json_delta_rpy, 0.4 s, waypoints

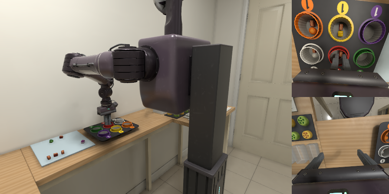R 446 -300 142, 0 1 -100, 3 100 1, 110. L 518 32 44, 0 1 -100, 3 100 1, 11. Base. Camera -316 565 442, 66 -71 -23, -74 -68 -2

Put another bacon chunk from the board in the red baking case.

{"right": {"position": {"x": -0.2, "y": 0.1, "z": 0.1}}, "left": {"position": {"x": -0.2, "y": 1.0, "z": -9.3}, "rotation": {"roll": -0.5, "pitch": 0.0, "yaw": 0.0}, "grip": 0.13}}
